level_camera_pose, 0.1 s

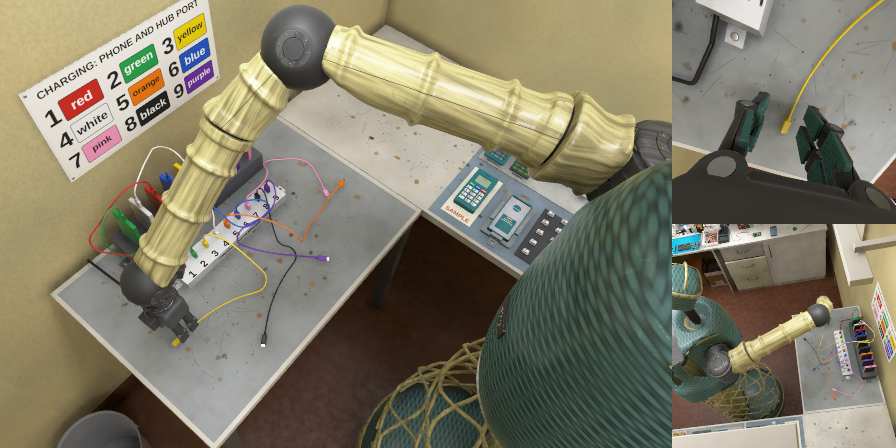R -264 1067 407, 3 100 6, 83 0 -55, 47. Camera 1117, 6 84 53, 100 -7 0
R434767352503600506583500445047

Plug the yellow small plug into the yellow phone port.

R435768351504600506583500444025
